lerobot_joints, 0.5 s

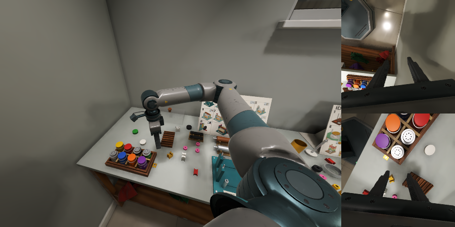R joints 89 49 -90 121 -89 92 6, 499 -235 116, -5 -3 -100, 92 -39 -3, 54. L joints 72 82 -43 131 102 -99 20, 435 407 269, 23 -13 -96, 50 87 0, 58. Torso joints 668. Base. Head -36 36. Camera 125 -51 609, 65 -48 -59, -59 -81 0
{"right_j1.pos": 88.9, "right_j2.pos": 48.6, "right_j3.pos": -89.8, "right_j4.pos": 121.5, "right_j5.pos": -88.9, "right_j6.pos": 92.4, "right_j7.pos": 5.6, "right_grip.pos": 42, "left_j1.pos": 71.7, "left_j2.pos": 81.6, "left_j3.pos": -43.3, "left_j4.pos": 130.7, "left_j5.pos": 101.6, "left_j6.pos": -98.9, "left_j7.pos": 20.0, "left_grip.pos": 45, "t1.pos": 667.8, "forward.pos": 0.0, "left.pos": 0.0, "turn_left.pos": 0.0, "pan.pos": -35.9, "tilt.pos": 35.9}

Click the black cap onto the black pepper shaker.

{"right_j1.pos": 89.5, "right_j2.pos": 59.7, "right_j3.pos": -91.6, "right_j4.pos": 109.2, "right_j5.pos": -87.7, "right_j6.pos": 95.9, "right_j7.pos": 6.3, "right_grip.pos": 42, "left_j1.pos": 71.7, "left_j2.pos": 81.5, "left_j3.pos": -43.3, "left_j4.pos": 130.7, "left_j5.pos": 101.5, "left_j6.pos": -98.9, "left_j7.pos": 20.0, "left_grip.pos": 45, "t1.pos": 668.0, "forward.pos": 0.0, "left.pos": 0.1, "turn_left.pos": 0.0, "pan.pos": -35.8, "tilt.pos": 35.9}
